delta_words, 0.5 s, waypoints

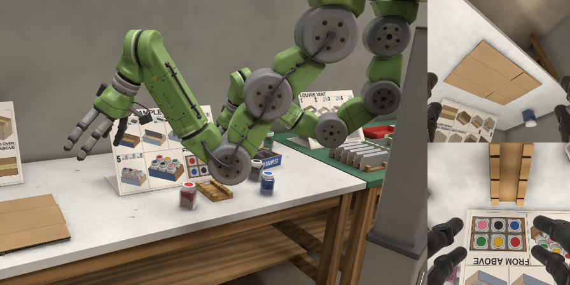R 57 416 1288, -19 94 30, -84 1 -55, 74, tips 18 -45 147, 18 45 146, -18 45 146, -18 -45 146. L -258 292 857, -46 89 6, -27 -8 -96, 126, tips 18 74 147, 18 -74 147, -18 -74 147, -18 74 147. Base. Camera 594, 2 30 95, 100 -7 0

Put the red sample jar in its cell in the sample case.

R left 96 down 26 near 155 tipaway 2 cw 4 tipleft 2 open 1t500501500i500500500m500500500r500500500 L right 0 tipaway 0 B500500500
